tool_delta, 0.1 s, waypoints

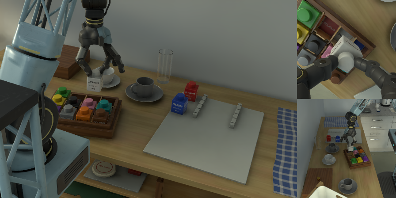R -154 661 1260, 1 100 0, 88 -1 48, 26, tips 0 -26 175, 30 94 176, 0 23 177, -30 94 177. Base. Camera 849, 4 53 85, 100 -7 0

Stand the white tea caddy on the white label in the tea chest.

R507489505501500500486t500510497i500500500m500484495r500500500 B500500500
